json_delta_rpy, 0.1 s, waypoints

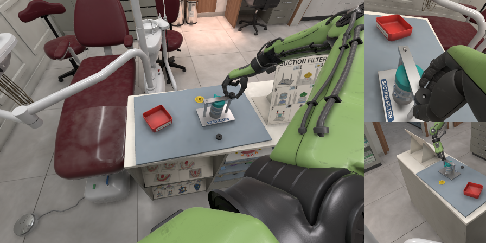R 439 -493 151, -17 18 -97, 84 54 -5, 31, tips 15 24 125, 23 70 125, 6 70 125, -10 40 67. Base. Camera 113 -38 654, 50 -30 -81, -52 -86 0

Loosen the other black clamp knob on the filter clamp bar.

{"arm": {"position": {"x": 0.5, "y": -0.4, "z": -1.0}, "rotation": {"roll": -0.1, "pitch": -0.1, "yaw": 0.0}, "grip": 0.24, "thumb": {"thumb_x": 0.0, "thumb_y": 4.9, "thumb_z": 0.0}, "index": {"index_x": 0.0, "index_y": -3.9, "index_z": 0.0}, "middle": {"middle_x": 0.0, "middle_y": -4.9, "middle_z": 0.0}, "ring": {"ring_x": 0.0, "ring_y": 0.0, "ring_z": 0.1}}, "base": {"forward": -0.1, "left": 0.0, "turn_left": 0.0}}
